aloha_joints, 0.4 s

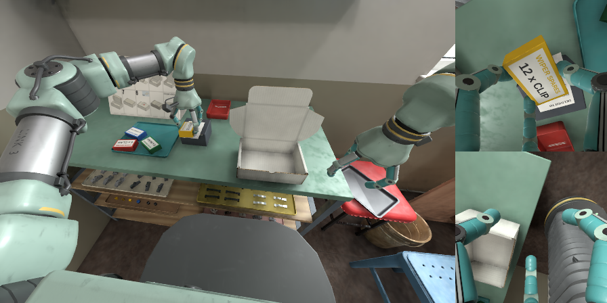R joints 112 65 -95 128 -117 113 41, 397 -300 148, 14 0 -99, -96 26 -13, 89, tips 0 -52 147, 45 26 146, -45 26 147. L joints 104 30 -99 75 -114 116 101, 568 205 126, -8 1 -100, -10 99 2, 56, tips 0 44 147, 26 -17 145, -26 -18 145. Torso joints 254. Base. Head 7 46. Camera 106 9 490, 69 8 -72, 12 -99 0
[1.814, 0.531, -1.736, 1.313, -1.982, 2.020, 1.769, 0.39, 0.000, 0.044, 0.147, 0.026, -0.017, 0.145, -0.026, -0.018, 0.145, 1.962, 1.127, -1.659, 2.230, -2.051, 1.969, 0.716, 0.62, 0.000, -0.052, 0.147, 0.045, 0.026, 0.146, -0.045, 0.026, 0.147, 0.254, 0.000, 0.000, 0.000, 0.116, 0.805]

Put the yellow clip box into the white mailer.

[1.776, 0.427, -1.622, 1.576, -1.982, 1.990, 2.081, 0.28, 0.000, 0.024, 0.142, 0.028, -0.005, 0.143, -0.026, -0.005, 0.142, 1.962, 1.127, -1.659, 2.230, -2.051, 1.969, 0.716, 0.63, 0.000, -0.053, 0.147, 0.045, 0.027, 0.146, -0.045, 0.027, 0.147, 0.254, 0.000, 0.000, 0.000, 0.116, 0.804]
